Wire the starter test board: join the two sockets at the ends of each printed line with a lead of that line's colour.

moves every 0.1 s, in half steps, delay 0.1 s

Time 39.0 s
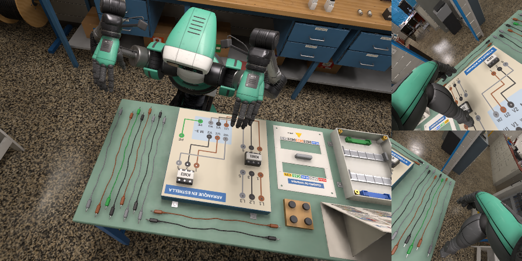C557 R437648401500600500473500404096t515488623i521606624m504606625r487607622l472604602e407664466 L540642364500600499527501596096t515512623i521394624m504394625r487393622l472396602e586663415

hold
R502492502 L502492502
R501480506e501484504 L501478506498500500500e501482506
R503464508498500502500e503468508 L503462510e503466510
R502448512e502452514 L502448512498500502500e502454512
R503442510498500500500e509448511 L503444508e493450509
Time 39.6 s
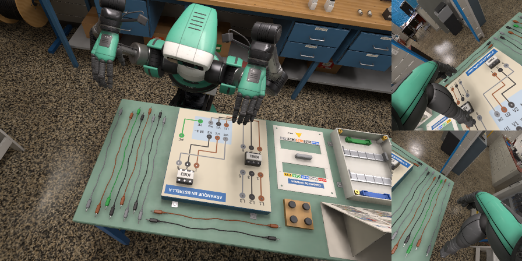C557 R437641402499600499473499404096t515488623i521606624m504606625r487607622l472604602e408658468 L540635366500600498527502596096t515512623i521394624m504394625r487393622l472396602e586657417

R500442502e511446512 L500442502e487450508
R500452498e507450511 L498452500e489454507
R498454498e506450513 L498454498e493456507
R500456500e504450513 L500456500498500500500e495456507
R500458500e504452515 L500458500e497460506
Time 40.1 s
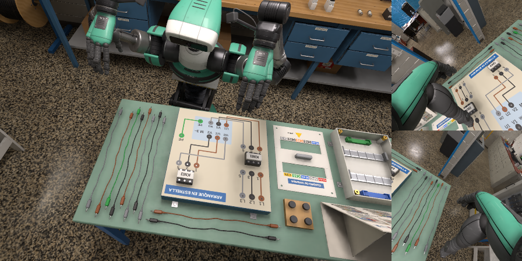C557 R437628403499600499473498404096t515488623i521606624m504606625r487607622l472604602e410644471 L540621366499600498527502596096t515512623i521394624m504394625r487393622l472396602e583644419

R500462500e502454512 L500462500e495462505
R500460498e504456513 L500460498e491460507
R500464498e505458511 L498464498e491462505
R498464498e505458509 L498464498e489462505
R498464498e505460509 L498464498e491464505
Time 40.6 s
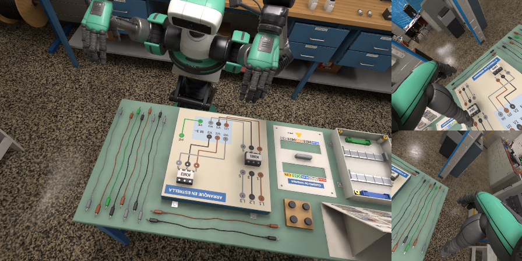C557 R437618402499600499473499404096t515488623i521606624m504606625r487607622l472604602e411633474 L540612366499600498527502596096t515512623i521394624m504394625r487393622l472396602e581634421

R498464498e505458507 L500464498502500498500e489462507
R499464496e505456509 L499466496e489462505
R499470496502500500500e501458510 L499472494e496466503
R499484494e499472506 L499484494e500480500
R499498494 L499496494
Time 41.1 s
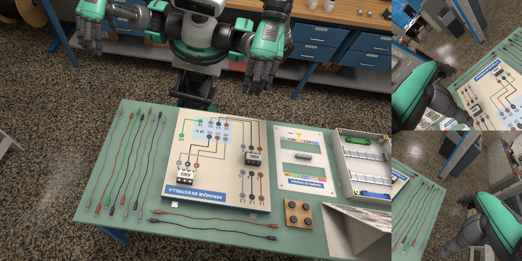C557 R437610402499600500473499404096t515488623i521606624m504606625r487607622l472604602e412623476 L540604365500600499527501596096t515512623i521394624m504394625r487393622l472396602e579626422

L499504496502500500500
hold
hold
L501494504
hold
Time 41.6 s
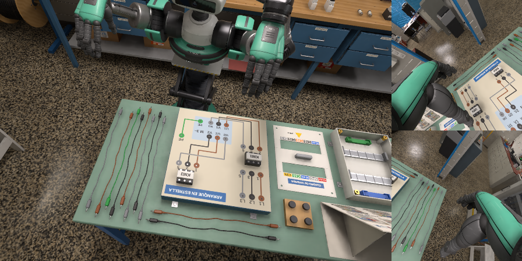C557 R437611401499600500473500404096t515488623i521606624m504606625r487607622l472604602e412623475 L540605364500600500527500596096t515512623i521394624m504394625r487393622l472396602e579626421

Li499500500m500508500r500503501
Li497500500m500530494r500525500l501510505
Li495500500m501553474r501555484l504540505
Li495500500m502551453r502559458l507562483
Lm502530457r502538446l506552457
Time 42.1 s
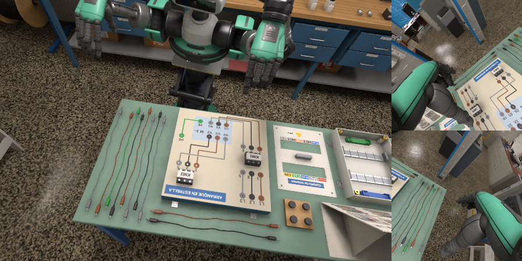C557 R437611401499600500473500404096t515488623i521606624m504606625r487607622l472604602e412623475 L540605364500600500527500596076t515512623i516395624m505447600r488447605l476437606e579626421

Lr502513462l503524456
Ll500502475
Lr500500496l500499491
Lm500500499l500500496
Ri499500500m500495500r500499500
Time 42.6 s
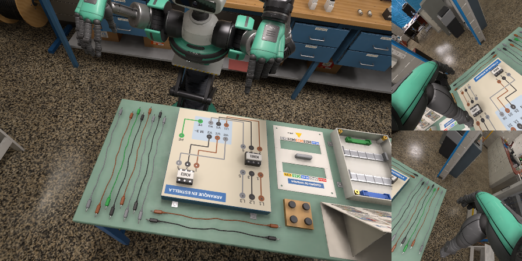C557 R437611401499600500473500404096t515488623i521606624m504606625r487607622l472604602e412623475 L540605364500600500527500596072t515512623i515395624m506456575r490460567l478461561e579626422

Ri497500500m500471496r500482501l500495503
Ri495500500m501446477r501452490l503467506
Ri495500500m502447460r502438461l507440489
Rm502469455r502456449l507443460
Rm501490471r501482461l502470455
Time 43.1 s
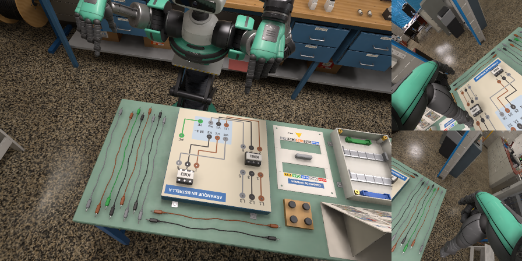C557 R437611401499600500473500404072t515488623i515605624m506545587r489542587l478544592e412623475 L540604364500600500527500596072t515512623i515395624m506456574r490460566l478461560e579626422

Rr501498480l500495471
Rl501501489
Rr500500495l501500495
Rr500500498l501500498 B502500500
Rl500500499 B505501502
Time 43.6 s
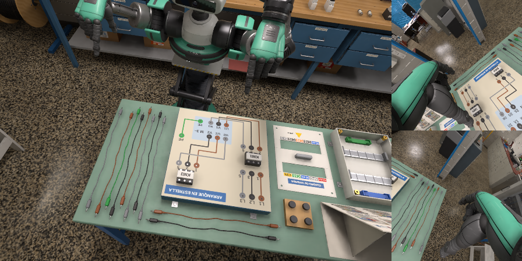C557 R437611401499600500473500404072t515488623i515605624m506544575r490540566l479539560e412623475 L540604364500600499527500596072t515512623i515395624m506456574r490460566l478461560e579626421

B510502503
B516503505
B521504506
B525505508
B529505508
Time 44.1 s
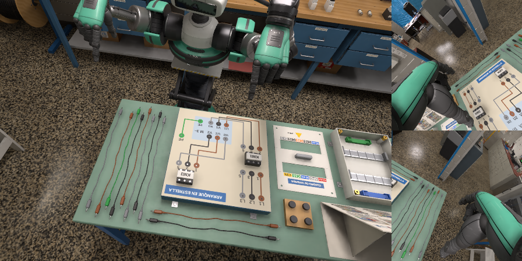C557 R438611391499600500475499403072t515488623i515605624m506544575r490540566l478539560e412623465 L542604356500600499525501597072t515512623i515395624m506456574r490460566l478461560e580626414

B533505509
B535506510
B537507512
B539507512
B540507512
